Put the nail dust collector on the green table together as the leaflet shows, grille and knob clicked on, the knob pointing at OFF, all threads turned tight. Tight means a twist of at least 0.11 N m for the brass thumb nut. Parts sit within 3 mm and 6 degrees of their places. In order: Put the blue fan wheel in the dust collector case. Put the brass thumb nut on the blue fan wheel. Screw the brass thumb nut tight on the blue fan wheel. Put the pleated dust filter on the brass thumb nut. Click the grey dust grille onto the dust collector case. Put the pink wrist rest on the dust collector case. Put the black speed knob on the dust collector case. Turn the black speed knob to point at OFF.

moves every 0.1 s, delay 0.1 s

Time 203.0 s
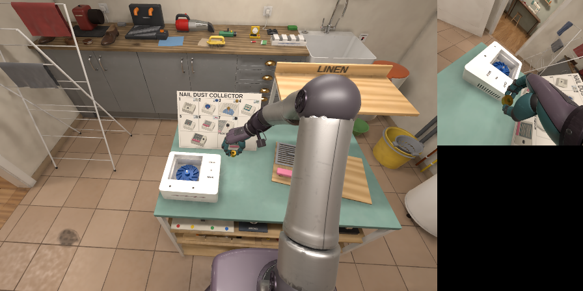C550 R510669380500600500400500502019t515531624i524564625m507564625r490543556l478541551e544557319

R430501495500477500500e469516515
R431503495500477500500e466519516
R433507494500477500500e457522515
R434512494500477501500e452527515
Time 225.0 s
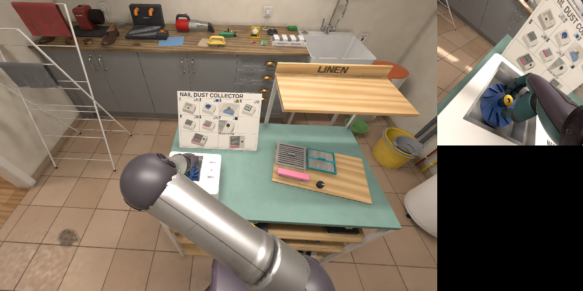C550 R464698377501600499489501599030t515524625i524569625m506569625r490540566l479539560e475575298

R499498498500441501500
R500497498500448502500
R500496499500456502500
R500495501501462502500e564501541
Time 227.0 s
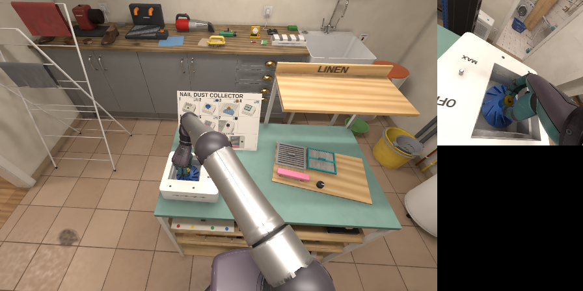C550 R463698376500600500466500406023t515527625i524564626m507566625r490540566l479539560e497604332

R501499499500527500500t500509498i499498499m499495499r500500499l500500499e510478501
R501499499501543500500t501514497i499495498m500493498r500500497l500500497
R501498499500554500500t501513497i499494498m500493498l501500497
R501498498500562501500r500500497
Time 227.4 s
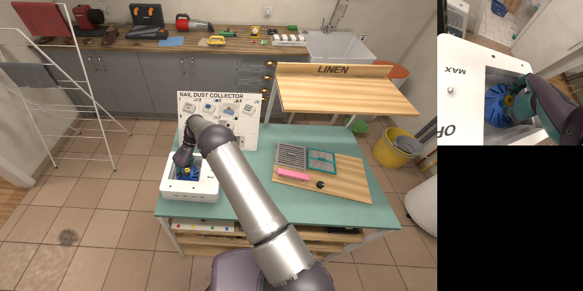C550 R463698376500600500430500429020t515530624i524564625m506565625r490540563l479539557e500594331

R500498498500564501500t501513496i499494498m499493497r500500497l501501497
R500498499500565500500t502515496i499493498m499492497e512455485
R500498499500565500500t502517495r500500497l500500498
R500498500501564500500t502519494i498493498r500500497l500500498
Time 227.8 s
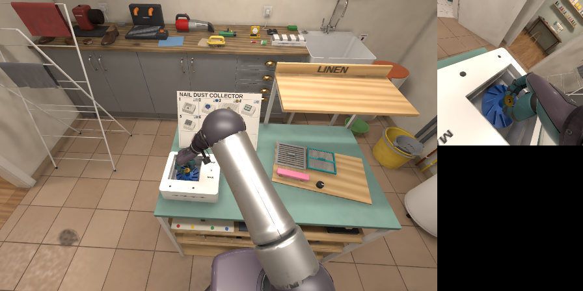C550 R463698376500600499400500507019t515529624i524563625m506563625r491540560l479540554e504579327

R501498500501562500500l500500498
R501498499501554500500r499501498l500501498
R502499498500546499500e483486481
R502499498499541499500e457494469
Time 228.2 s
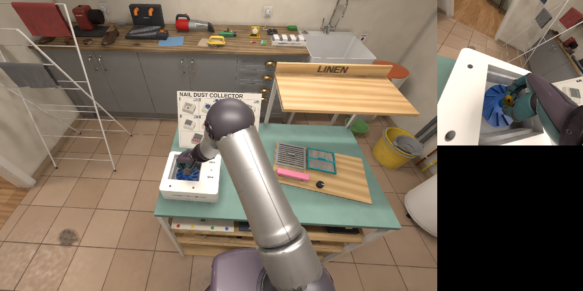C550 R463698376500600500420500560019t516530624i523563625m506563625r490541557l479540552e504570322

R501499499500543499500t501518494m500493497r500501499l500501499
R501499500501548499500
R501499500501554499500
R501498500501559499500t501517495i499491498m500491497r500501499
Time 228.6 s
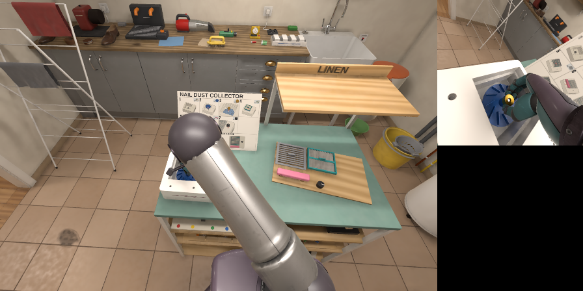C550 R464698376500600499464501593019t515531624i523564625m506564625r490542557l478541551e484572306

R501498500501562499500
R501498500502564499500e452539452
R501499500501565499500
R501499500501565499500
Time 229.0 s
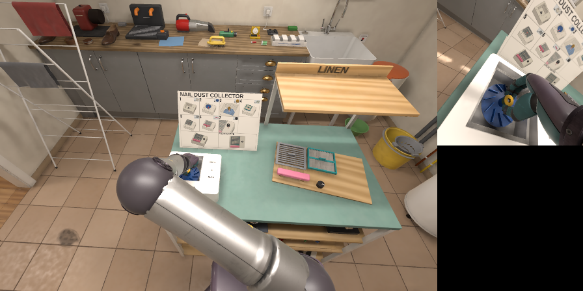C550 R464698377500600499537501593019t516529624i524563625m506562625r490542556l478541551e467583289

R501499499501565499500
R501499499500565499500t500519494i499494498m500494498r500501500
R502499499500565499500
R502499499499565500500
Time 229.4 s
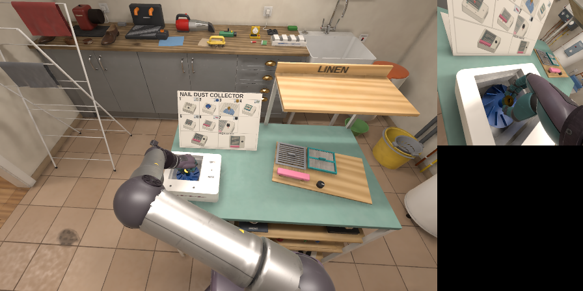C550 R463698377499600501591500540019t514529624i524562625m506563625r490543556l478541551e463596293

R502499499499561500500
R502498499499552500500
R502498499499540500500t501512497i499496499m500495498
R503498499499524500500t500502500i500499500m500499500
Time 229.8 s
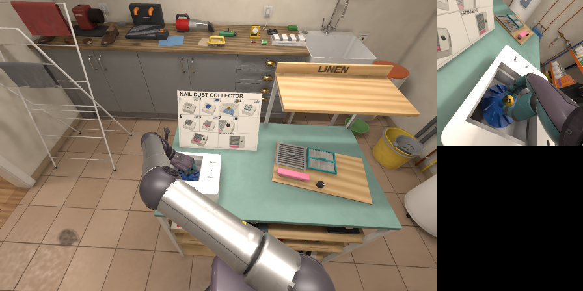C550 R463698376500600500596500474019t514529624i524563625m506563625r490543556l478541551e469608307

R502499499499512500500t500498500i500502500m500502500
R502499499t500497500i500504500m500504500
Rt501496500i500506500m500506500r500499501l500499501
Rt501497499r500500503l501498503
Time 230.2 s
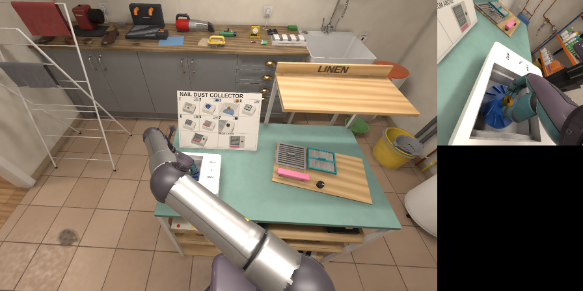C550 R463698376500600500595499467029t514524625i524568625m506568625r490542557l478541552e471610310

Rt501499500r500499504l500498505
Rr500497505
Rr500497504
R501499499501491500500r500498503l501500502
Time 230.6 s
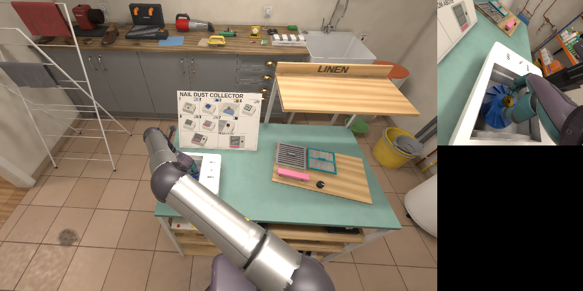C550 R463698376500600500595500468031t515524625i524569625m506570626r490539563l478539556e471610310

R501499499501478500500r500500502
R501498499500461500500m501500500r500500502l500500502
R500498499500448500500l500500502
R501498498500439500500r500501501
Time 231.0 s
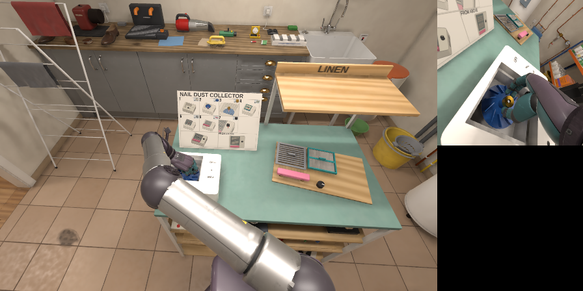C550 R464698377500600500600500504031t515524625i524569625m507570626r490539565l478539558e466603301

R501498498500435500500r500501501
R501498498500434500500
R501499498501434500500
R500499498501434500500
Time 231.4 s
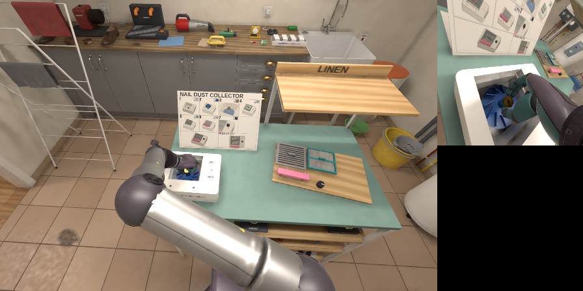C550 R464698377500600499569501572031t515524625i524569625m507570626r491540566l479539559e464589289

R500499497501434500500
R500498497501434500500
R500499497501434501500
R500499498500436501500
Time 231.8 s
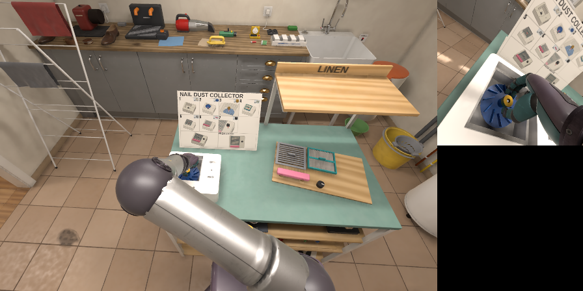C550 R464698377501600499499501600031t515524625i524569625m507570626r491540566l479539559e472577295

R500499498500438502500e573473567
R500497499500444502500
R500496499500453502500
R499495500501460502500e573498548
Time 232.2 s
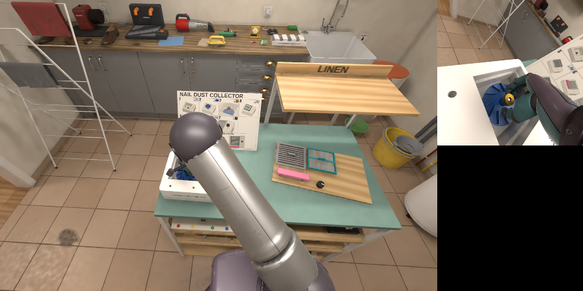C550 R463699376502600499433502574031t515524625i524569625m507570626r491540566l479539559e496570316

R499495501501463502500e550504533
R500496502501458502500e516511517
R501498500500448501500e495520511
R503500498499440500500
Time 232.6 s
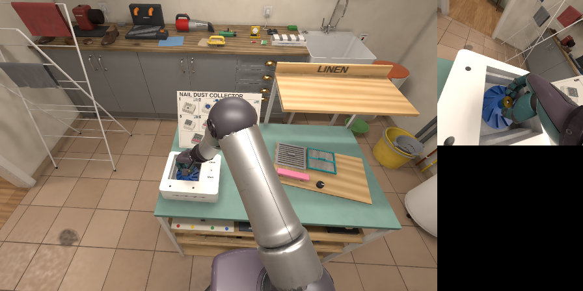C550 R462697377499600502407499538031t515523625i524569625m507570626r491540566l479539559e506572324

R504501497498436499500
R505500499499435499500t500502499
R505500499499434499500
R504500500500434499500
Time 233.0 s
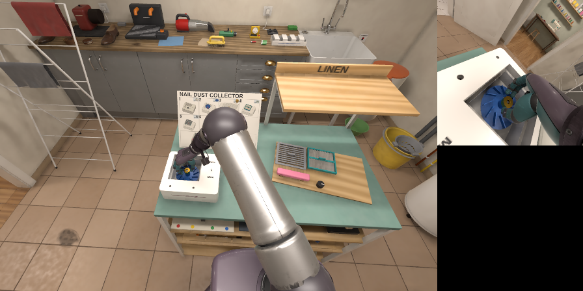C550 R463698376500600501407500463030t515525624i524569625m507570626r491540566l479539559e503584329

R503500500500435500500
R503499500500442500500
R502499499499451500500t500501501i499497500m500497500
R501499499499468499500t500503501i499495500m500494500
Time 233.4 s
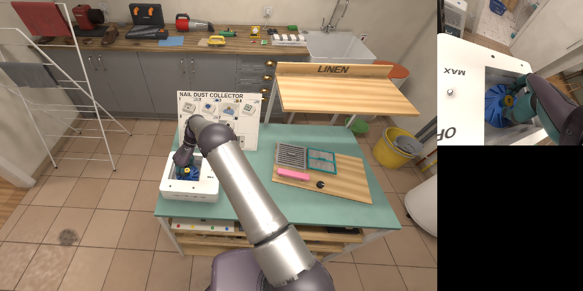C550 R463698376500600500458500409028t515525625i524568625m507568626r491540566l479539559e498600331

Rt500504500i500495500
R501500499500496500500t500506500i500495500m500494500
R501499499500501500500t500501500i500495500m500499500
R501500499500511500500t500503499i500498499m499498499
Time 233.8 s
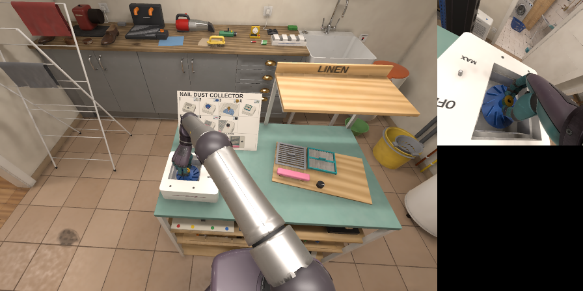C550 R463698376500600500465500406022t515527625i524563626m507565626r491540566l479539559e497604332

R501500499500522500500t501510497i499496498m499495497r500500499l500500499e510483502
R501500500501537500500t501516496i499495498m499492497r500500497l501500497
R501499499501550501500t501514496m500493497
R501498499500560500500i499494499r500500497l501501497
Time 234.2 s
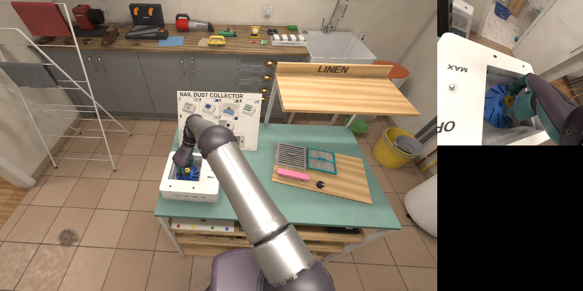C550 R463698376500600500434500425019t515529624i524563625m506564625r491540563l479539557e500595331

R500498499500564500500i499493498r500500497
R500498499500565500500t501514496m500492497l500500498
R500498499501565500500t501516495i498492497r499500497l500500498e510458484
R501498500501565501500t501519494m500492497l500500498
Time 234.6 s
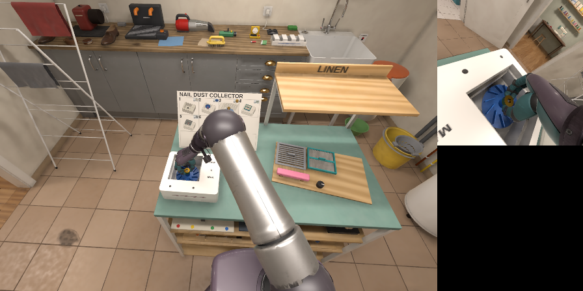C550 R463698376500600500400500502019t515528624i524562625m506563625r490540559l479540554e504580327

R501498500501565501500r500501497l500501498
R502498500500558500500i499493498r500501498l500501498
R502499498499549499500e486484482
R502499498499541499500t501520494r500501499l500501499e459492470
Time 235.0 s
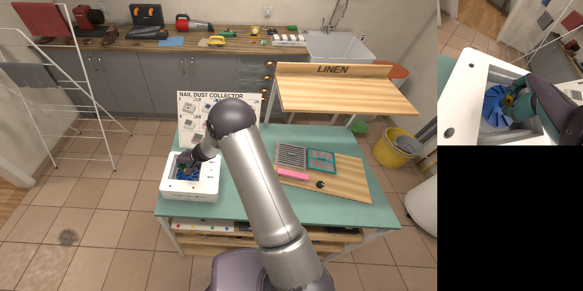C550 R463698377499600499419500558019t515529624i524562625m507563625r490541557l479541552e506571322

R502499499500539499500t501516495i499494498m499493497
R501499499501544499500t502517495i499492498m499491497r500501499
R501499500501551499500t502518494r499501499
R501499500501558499500i498491497r499502499
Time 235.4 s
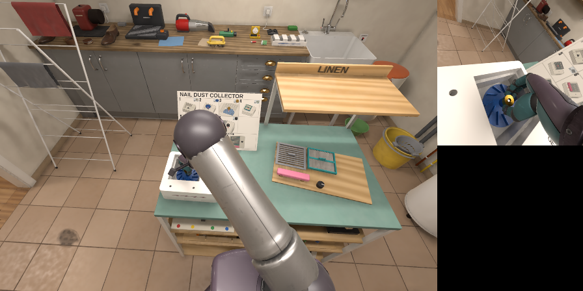C550 R463698376500600499458501591019t516530624i524563625m506564625r490542556l478542551e486571308

R501499500501562499500t501517495
R501499500501564499500e447538447
R501499499501565499500
R501499499501565499500t499517495i499492498m500493497
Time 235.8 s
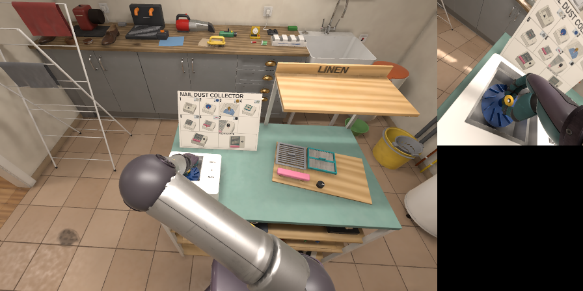C550 R464698377499600499531501595019t516529624i524563625m506562625r490543556l478542551e467582290

R501499499501565499500t500519494i499492498m500493497
R501499499500565499500
R502499499500565499500t500519494
R502499499499565499500
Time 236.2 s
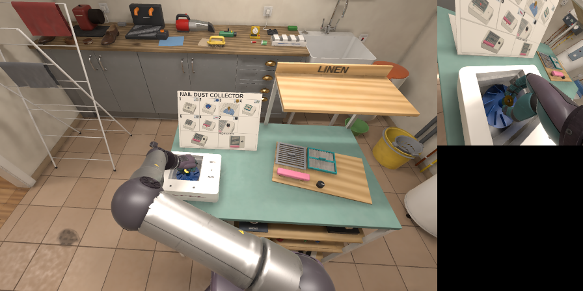C550 R463698377499600501589500546019t515529624i524562625m506563625r490543556l478542551e463596291

R502499499499564499500
R502498499499556500500
R502498499499546500500t501515496i498494498m500494498
R502498499499530500500t500506498i499498499m500497499
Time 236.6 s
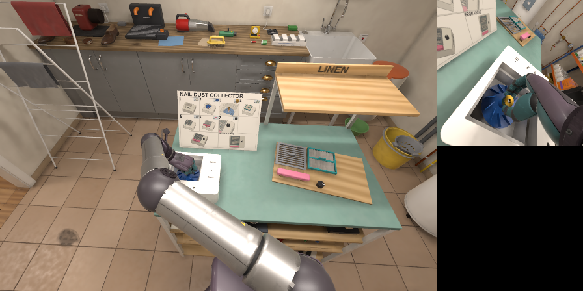C550 R463698376500600501597500475019t515529624i524563625m507563625r490543556l478542551e469608306

R502499499499516500500t500499500i500501500m500501500
Rt500497500i501503500m500503500
R501499499500502501500t500496500i500505500m500505500
Ri500504500
